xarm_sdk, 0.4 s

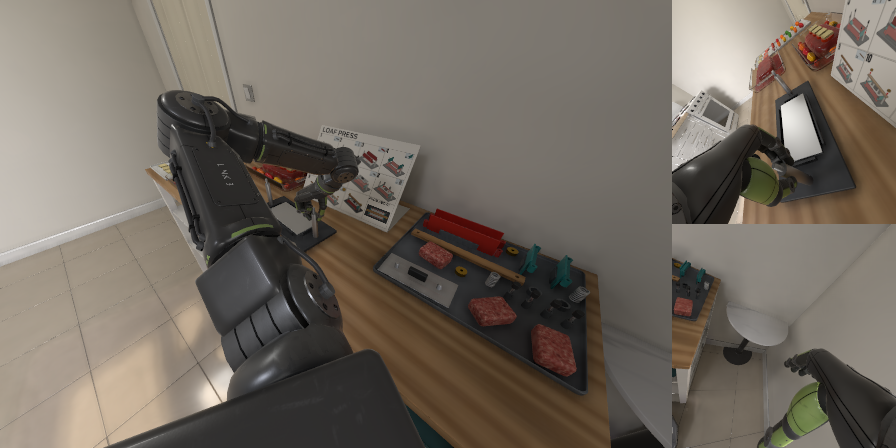R 280 -286 365, 0 0 -100, 100 0 0, 96, tips 15 -12 123, 21 106 124, 4 106 125, -13 107 122, -28 104 102. L 170 642 97, -1 1 -100, 63 -77 -1, 12, tips 15 -31 124, 24 -58 125, 6 -57 125, -10 -40 66, -21 -39 59. Base. Head 71 37. Camera 48 83 499, 26 75 -61, 94 -33 0
right.set_servo_cartesian([279.5, -285.8, 365.1, -180.0, 0.1, 90.0])
right.set_gripper_position(850)
right.move_thumb(15.0, -12.0, 123.1)
right.move_index(21.1, 105.6, 124.2)
right.move_middle(4.0, 106.3, 125.3)
right.move_ring(-12.5, 106.7, 121.6)
right.move_little(-28.1, 104.4, 102.2)
left.set_servo_cartesian([169.7, 642.0, 97.2, -179.2, 0.2, 39.4])
left.set_gripper_position(102)
left.move_thumb(15.5, -31.4, 124.5)
left.move_index(23.8, -58.4, 125.3)
left.move_middle(6.2, -57.5, 125.4)
left.move_ring(-9.7, -40.0, 65.9)
left.move_little(-21.5, -39.3, 59.1)
base.move(0.0, 0.0, 0.0)
head.move(70.9, 37.2)

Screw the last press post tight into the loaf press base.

right.set_servo_cartesian([279.1, -286.3, 365.1, -179.9, 0.1, 90.0])
left.set_servo_cartesian([169.2, 642.3, 98.2, -179.9, 0.6, -10.5])
left.set_gripper_position(0)
left.move_thumb(16.5, -52.4, 117.5)
left.move_index(21.8, -50.4, 122.3)
left.move_middle(6.2, -49.5, 121.4)
left.move_ring(-9.6, -40.0, 60.6)
left.move_little(-20.4, -40.3, 54.9)
base.move(-0.1, 0.2, 0.0)
